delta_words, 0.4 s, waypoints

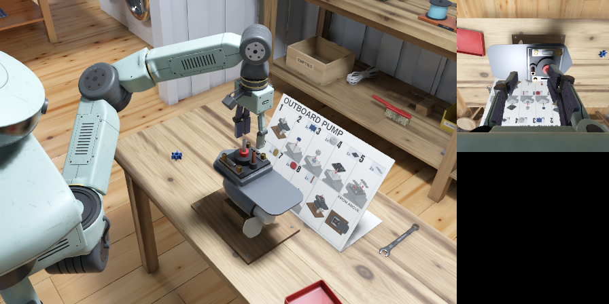R 60 666 885, -1 100 0, -61 0 79, 56. Base. Camera 1008, 0 63 78, 100 0 0

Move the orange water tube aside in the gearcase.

R right 11 down 4 near 2 tipaway 0 close 33 B500500500
